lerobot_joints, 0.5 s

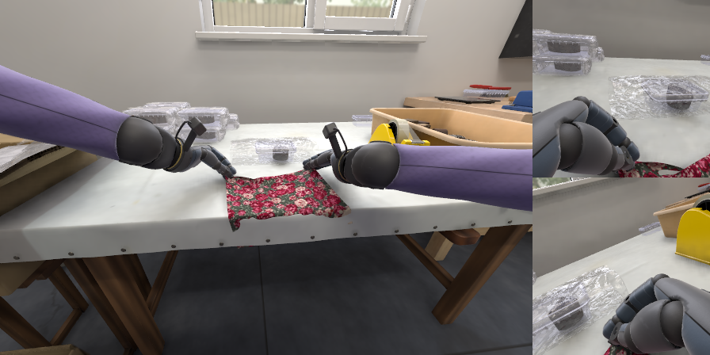R joints 61 33 -72 84 -5 -46 146, 699 -160 786, 59 61 -53, 71 -70 -1, 0, tips 18 40 106, 26 41 107, 7 41 107. L joints 95 19 -121 70 22 -14 141, 686 41 783, 9 -68 -72, -99 -13 0, 0, tips 17 -38 106, 26 -41 107, 7 -41 107. Torso joints 246. Head -6 27. Camera 263 -9 989, 88 -9 -47, -10 -100 0
{"right_j1.pos": 60.9, "right_j2.pos": 32.6, "right_j3.pos": -72.1, "right_j4.pos": 83.9, "right_j5.pos": -4.8, "right_j6.pos": -45.5, "right_j7.pos": 146.5, "right_grip.pos": 0, "right_thumb_x.pos": 18.0, "right_thumb_y.pos": 40.3, "right_thumb_z.pos": 105.5, "right_index_x.pos": 26.3, "right_index_y.pos": 41.0, "right_index_z.pos": 107.1, "right_middle_x.pos": 7.2, "right_middle_y.pos": 41.1, "right_middle_z.pos": 107.1, "left_j1.pos": 94.9, "left_j2.pos": 19.1, "left_j3.pos": -120.6, "left_j4.pos": 70.5, "left_j5.pos": 22.0, "left_j6.pos": -13.8, "left_j7.pos": 141.0, "left_grip.pos": 0, "left_thumb_x.pos": 16.8, "left_thumb_y.pos": -38.1, "left_thumb_z.pos": 106.2, "left_index_x.pos": 26.3, "left_index_y.pos": -41.2, "left_index_z.pos": 107.3, "left_middle_x.pos": 7.2, "left_middle_y.pos": -41.3, "left_middle_z.pos": 107.3, "t1.pos": 246.1, "pan.pos": -5.6, "tilt.pos": 27.5}

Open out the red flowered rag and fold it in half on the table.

{"right_j1.pos": 62.3, "right_j2.pos": 30.0, "right_j3.pos": -71.9, "right_j4.pos": 79.4, "right_j5.pos": -3.3, "right_j6.pos": -45.2, "right_j7.pos": 145.0, "right_grip.pos": 0, "right_thumb_x.pos": 21.8, "right_thumb_y.pos": 72.4, "right_thumb_z.pos": 86.2, "right_index_x.pos": 26.3, "right_index_y.pos": 18.5, "right_index_z.pos": 90.9, "right_middle_x.pos": 7.2, "right_middle_y.pos": 27.6, "right_middle_z.pos": 98.9, "left_j1.pos": 95.4, "left_j2.pos": 16.5, "left_j3.pos": -122.8, "left_j4.pos": 65.3, "left_j5.pos": 24.8, "left_j6.pos": -10.5, "left_j7.pos": 140.5, "left_grip.pos": 0, "left_thumb_x.pos": 22.1, "left_thumb_y.pos": -73.7, "left_thumb_z.pos": 86.2, "left_index_x.pos": 26.3, "left_index_y.pos": -18.1, "left_index_z.pos": 91.0, "left_middle_x.pos": 7.2, "left_middle_y.pos": -27.1, "left_middle_z.pos": 99.0, "t1.pos": 246.1, "pan.pos": -5.6, "tilt.pos": 27.5}
